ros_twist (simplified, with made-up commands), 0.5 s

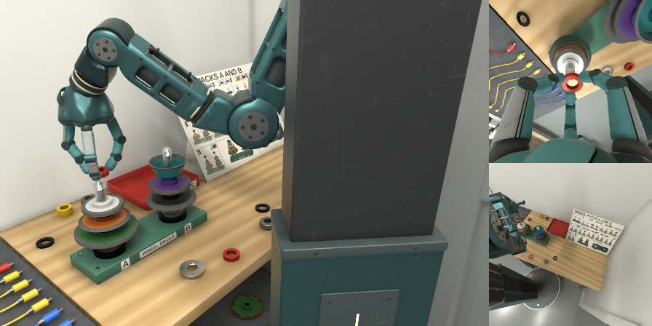R 100 427 213, 0 0 -100, -33 -94 0, 29, tips 0 -19 152, 22 12 152, -22 13 152. Base. Camera -628 197 541, 91 -6 -41, -7 -100 -1

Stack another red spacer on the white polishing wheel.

twist: {linear: {x: 0.002, y: 0.008, z: -0.066}, angular: {x: 0.00, y: 0.00, z: 0.00}}
gripper: {position: 0.015}
thumb: {thumb_x: 0.000, thumb_y: 0.000, thumb_z: 0.000}
index: {index_x: 0.000, index_y: 0.002, index_z: -0.002}
middle: {middle_x: 0.002, middle_y: 0.000, middle_z: 0.000}
cmd_vel: {linear: {x: 0.000, y: 0.000}, angular: {z: 0.000}}
